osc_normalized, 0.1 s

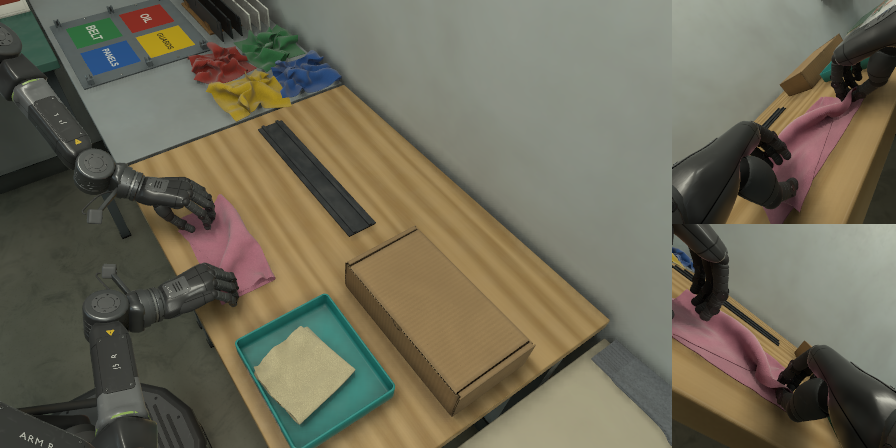R 417 -74 11, 57 0 -82, 82 0 57, 0, tips 16 47 121, 22 57 125, 4 55 124, -13 52 122, -28 54 110. L 438 98 24, 34 -23 -91, -75 51 -41, 26, tips 15 -28 124, 21 -68 126, 4 -69 125, -13 -69 122, -28 -71 109. Base. Camera 298 -649 841, 36 55 -76, 84 -54 0

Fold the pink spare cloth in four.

[0.000, 0.000, 0.000, 0.000, 0.000, 0.000, 1.00, 0.000, 0.000, 0.000, 0.000, 0.000, 0.000, 0.000, 0.000, 0.000, 0.000, 0.000, 0.000, 0.000, 0.000, 0.000, 0.000, 0.000, 0.000, 0.000, 0.000, 0.000, 0.40, 0.000, 0.000, 0.000, 0.000, 0.000, 0.000, 0.000, 0.000, 0.000, 0.000, 0.000, 0.000, 0.000, 0.000, 0.000, 0.000, 0.000, 0.000]
